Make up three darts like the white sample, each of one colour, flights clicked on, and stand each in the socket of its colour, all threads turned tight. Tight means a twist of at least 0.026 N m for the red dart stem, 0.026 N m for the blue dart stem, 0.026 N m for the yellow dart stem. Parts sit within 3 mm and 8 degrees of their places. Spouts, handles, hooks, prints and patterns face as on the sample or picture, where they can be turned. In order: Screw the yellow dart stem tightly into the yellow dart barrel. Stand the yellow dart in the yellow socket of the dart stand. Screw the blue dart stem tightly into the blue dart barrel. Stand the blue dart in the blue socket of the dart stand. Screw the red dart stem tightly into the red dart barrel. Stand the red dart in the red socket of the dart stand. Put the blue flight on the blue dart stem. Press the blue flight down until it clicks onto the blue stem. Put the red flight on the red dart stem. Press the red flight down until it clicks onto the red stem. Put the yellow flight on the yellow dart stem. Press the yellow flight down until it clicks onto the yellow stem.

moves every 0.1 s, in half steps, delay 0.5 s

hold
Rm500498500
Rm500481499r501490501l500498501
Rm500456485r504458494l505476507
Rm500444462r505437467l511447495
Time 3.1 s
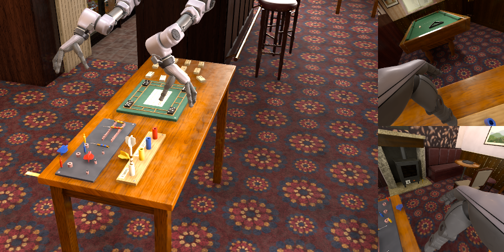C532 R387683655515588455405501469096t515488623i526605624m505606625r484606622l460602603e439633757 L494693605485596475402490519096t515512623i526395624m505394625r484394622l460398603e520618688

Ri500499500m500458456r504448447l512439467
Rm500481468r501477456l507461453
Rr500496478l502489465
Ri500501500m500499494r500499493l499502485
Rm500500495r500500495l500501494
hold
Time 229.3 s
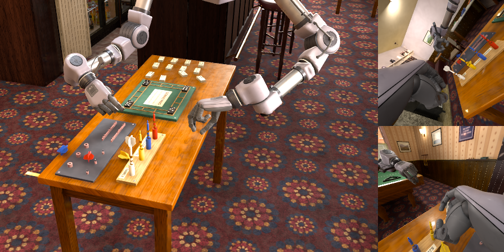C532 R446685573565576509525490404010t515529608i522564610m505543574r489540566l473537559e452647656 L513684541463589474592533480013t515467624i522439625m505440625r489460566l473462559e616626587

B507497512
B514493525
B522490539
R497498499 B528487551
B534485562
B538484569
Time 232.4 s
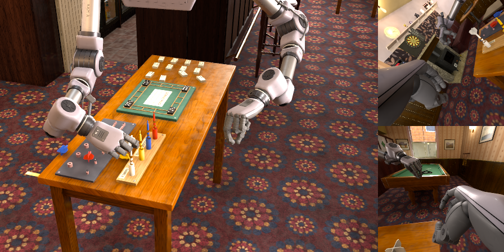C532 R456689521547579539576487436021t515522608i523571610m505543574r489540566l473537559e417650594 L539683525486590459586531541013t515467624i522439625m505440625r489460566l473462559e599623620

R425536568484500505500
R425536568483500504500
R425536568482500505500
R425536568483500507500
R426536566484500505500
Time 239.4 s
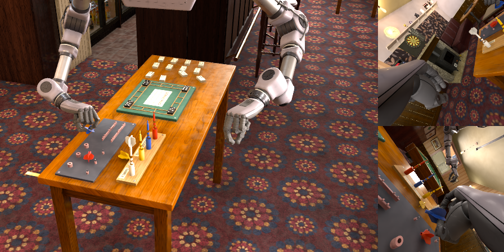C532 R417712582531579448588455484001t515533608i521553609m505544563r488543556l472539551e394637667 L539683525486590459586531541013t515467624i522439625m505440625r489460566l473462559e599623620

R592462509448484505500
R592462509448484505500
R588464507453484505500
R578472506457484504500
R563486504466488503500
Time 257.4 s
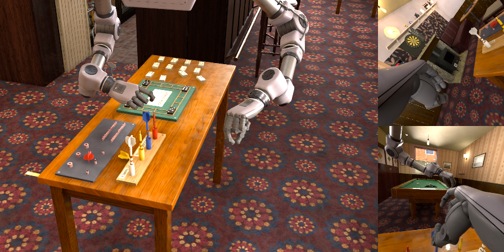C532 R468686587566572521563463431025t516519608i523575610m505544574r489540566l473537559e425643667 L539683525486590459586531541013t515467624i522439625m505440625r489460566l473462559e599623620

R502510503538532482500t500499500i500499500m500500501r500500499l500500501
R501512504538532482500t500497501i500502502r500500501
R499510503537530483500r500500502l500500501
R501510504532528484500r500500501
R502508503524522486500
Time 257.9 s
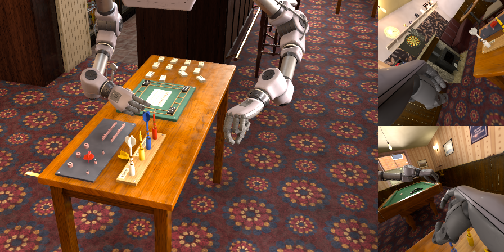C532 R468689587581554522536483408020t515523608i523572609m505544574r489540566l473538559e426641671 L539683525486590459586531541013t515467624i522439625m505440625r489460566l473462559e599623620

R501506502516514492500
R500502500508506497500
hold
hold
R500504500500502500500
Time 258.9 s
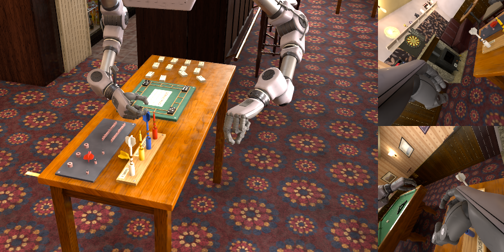C532 R469691588596527506499524403021t516522608i523571610m505544574r489540566l473538560e432636677 L539683525486590459586531541013t515467624i522439625m505440625r489460566l473462559e599623620

R499522498500502500500
R500520500
R501516502
R500510500
hold
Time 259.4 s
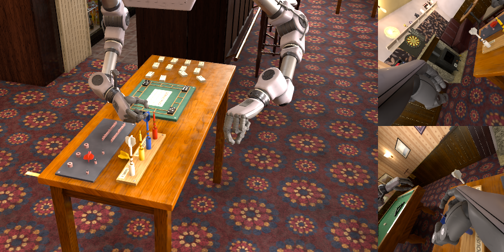C532 R469696588596526503496526403021t516522608i523571610m505544574r489540566l473538560e433637676 L539683525486590459586531541013t515467624i522439625m505440625r489460566l473462559e599623621

hold
R500500500
hold
Rt500502500i500498500
Rt500505500i500495500
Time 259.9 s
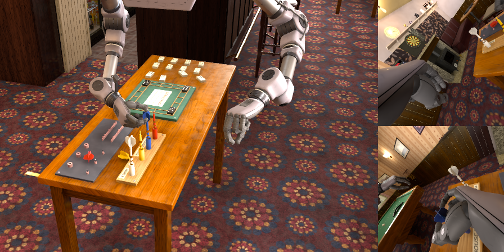C532 R469701588597526502495526404021t516522608i523571610m505544574r489540566l473538560e433638674 L539683525486590459586531541013t515467624i522439625m505440625r489460566l473462559e599623621

hold
Ri500495500
Ri500495500
Rt500501500i500495500
Rt500502500i500495500
Rt500503500i500495500
Rt500504500i500495500
Rt500504500i500495500
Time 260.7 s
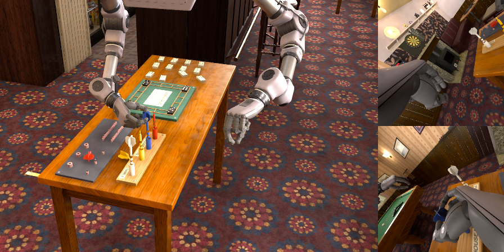C532 R469701588596526502495526404014t516526608i523566610m505544574r489540566l473538560e433638674 L539683525486590459586531541013t515467624i522439625m505440625r489460566l473462559e599623620

Rt500504500i500494500
Rt500504500i500494500
Rt500500499i500499499
Rt500503498i500497497m500500499r500500499l500500499
Rt501505497i500495495m500500497r500500497l500500497
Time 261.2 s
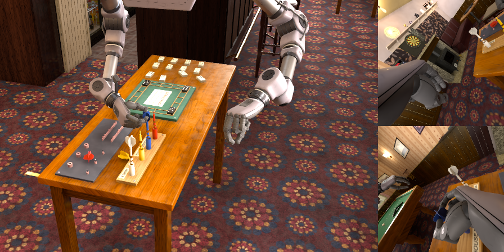C532 R469701588596526502495526404006t516530608i522558610m505544574r489540566l473538560e433638674 L539683525486590459586531541013t515467624i522439625m505440625r489460566l473462559e599623620

Rt501506497i500494496
Rm500500497r500500497
Rt501507498i499493497m500500497r500500497l500500498
Rm500500497l500500498
Rm500500497r500500497l500500498
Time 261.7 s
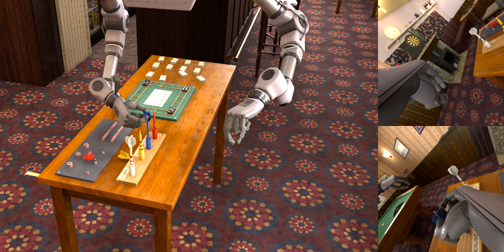C532 R469701588596526502495526404002t515532608i522554610m505544574r489540566l473538560e433638674 L539683525486590459586531541013t515467624i522439625m505440625r489460566l473462559e599623621

Rm500500497r500500497l500500498
hold
R502500499501496502500m500500497r500501497l500501498
R502500499501490502500
R501498497501482502500m500500497l500501498
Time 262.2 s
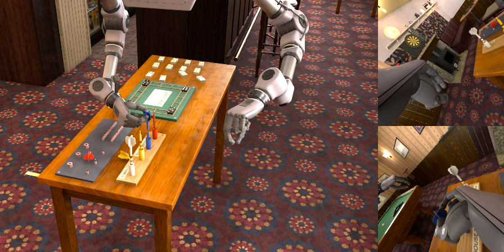C532 R469701588596526502495526404002t515532608i521554610m505544569r489540561l473538556e433638674 L539683525486590459586531541013t515467624i522439625m505440625r489460566l473462559e599623621

R501498494499474503500t502507497m500501498r500501499
R501496494501468504500
R502496496502466503500m500501499r500502499l500501499
R502498496502468503500
R502498496501472504500
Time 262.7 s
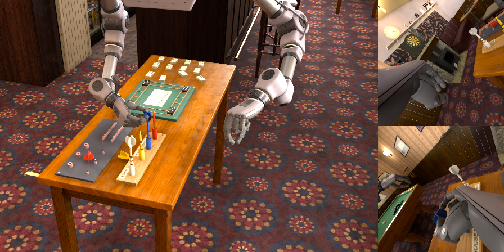C532 R469701588596527506498526404001t515532608i521554610m505544565r488541557l473539553e432639673 L539683525486590459586531541013t515467624i522439625m505440625r489460566l473462559e599623621

R501498497499478503500
R501498497501484502500
hold
hold
hold
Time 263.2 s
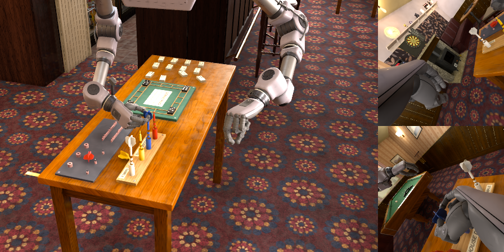C532 R469701588590530532524528407002t515532608i521554610m505545563r488543556l472540551e426645665 L539683525486590459586531541013t515467624i522439625m505440625r489460566l473462559e599623621

R500502500498500504500
R502504499497498507500
R502504499
R502504499501500502500
R499502503
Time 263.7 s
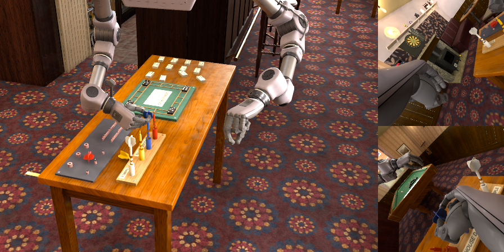C532 R469700588585531542534529410002t515532608i521554610m505545563r488543556l472540551e425647660 L539683525486590459586531541013t515467624i522439625m505440625r489460566l473462559e599623621

R498500504
R496500501
hold
hold
hold
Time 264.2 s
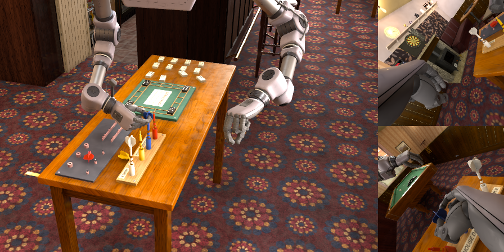C532 R470701588584534543534529411002t515532608i521554610m505545563r488543556l472540551e425647660 L539683525486590459586531541013t515467624i522439625m505440625r489460566l473462559e599623620

hold
Rt501504499i500497498
Rt501500500i500499500
Rt500499500i500501500
hold
R502500499t500499500i500501500
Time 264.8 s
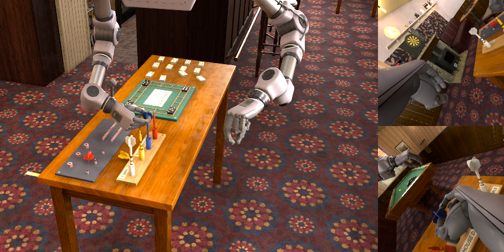C532 R469701588584534543534529411002t515532608i521554610m505545563r488543556l472540551e424647661 L539683525486590459586531541013t515467624i522439625m505440625r489460566l473462559e599623620

Rt500498500i500502500
Rt500494500i501506499m500500501
Rt500492500i501511500m500499505r500498504l500499504
Rt500492500i501512500m500498507r500499505l501498505
Rm500498508r500499505l501498506
Rt500499500m500500506r500499506l500499505
Rt500502500m500501504
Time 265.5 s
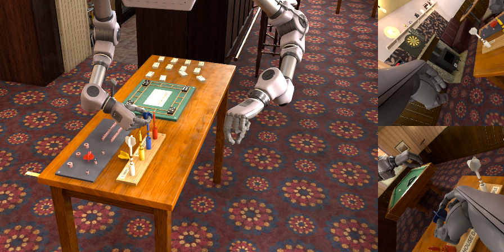C532 R469701588584534543534529411005t515530608i522556610m505545563r488543556l472540551e425647661 L539683525486590459586531541013t515467624i522439625m505440625r489460566l473462559e599623621

Rr500499504l500500502
Rm500500502r500499502
hold
hold
R498494501t500497500i500504500
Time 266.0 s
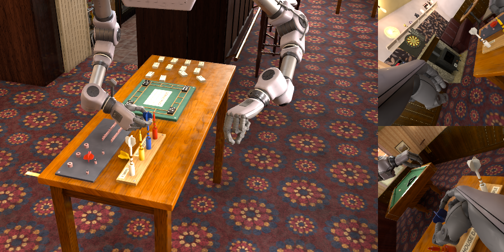C532 R469701588584534543534529411019t515522608i523569610m505543572r489541563l473538558e425647661 L539683525486590459586531541013t515467624i522439625m505440625r489460566l473462559e599623621

R497484499t501493501i501507500
R494474499498498501500t501491500i501508500
R491470497494496502500t500494500
R480484494486488504500i500503500
R468504492477482508500
R458524487468476509500
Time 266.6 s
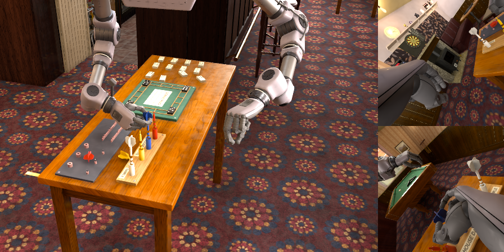C532 R469700588584534543534529411020t515522608i523571610m505543574r489540566l473538559e425647661 L539683525486590459586531541013t515467624i522439625m505440625r489460566l473462559e599623620

R452536489462468511500
R444542484457466511500
R440542482456466512500
R435540478456466512500
R433536475456468510500
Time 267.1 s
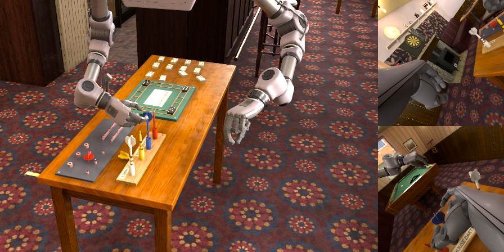C532 R463698586578543546542519411030t515515609i524578610m505543574r489540566l473538559e420647660 L539683525486590459586531541013t515467624i522439625m505440625r489460566l473462559e599623621

R429532472456468510500
R428530471457468511500
R426526467456466510500
R422522465456466510500
R425522466458470509500
